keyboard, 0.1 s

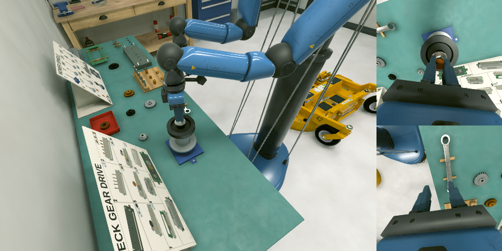R -63 506 789, 0 100 0, -88 0 -48, 42. L -65 467 466, 0 100 0, 9 0 -100, 20. Base. Camera 673, -5 75 66, 100 7 0

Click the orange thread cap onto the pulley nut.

L> f2 x20
